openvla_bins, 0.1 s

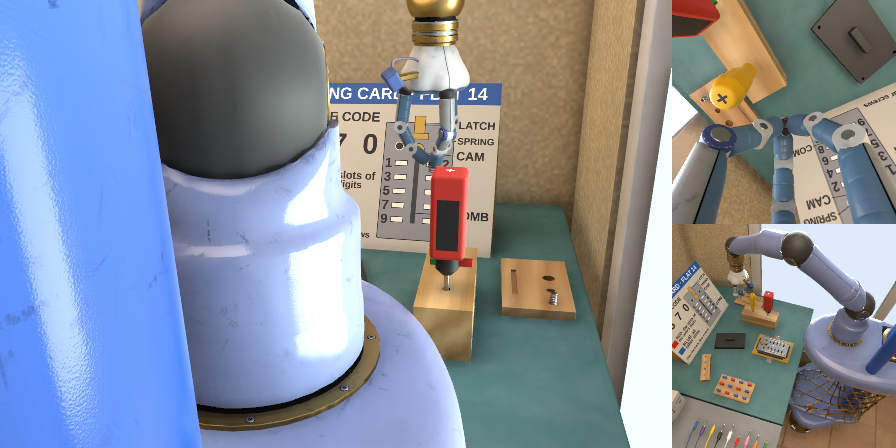R 134 -96 868, 4 93 37, -28 -34 90, 5, tips 0 -10 146, 10 6 146, -8 4 146. Base. Camera 1197, -4 -93 -36

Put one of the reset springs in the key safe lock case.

114 139 122 128 121 126 0 128 128 128 128 128 128 128 128 128 128 128 128
